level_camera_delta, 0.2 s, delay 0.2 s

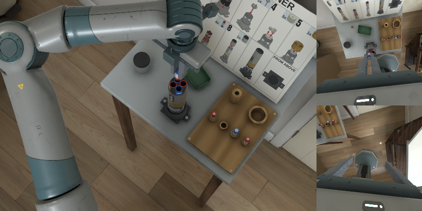R 243 923 -28, 0 100 0, 50 0 -87, 128. L 46 999 444, 0 100 1, 77 0 -64, 13. Camera 1253, 0 94 33, 100 1 0

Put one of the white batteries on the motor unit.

R500500500500500500500 L500507500500500500487
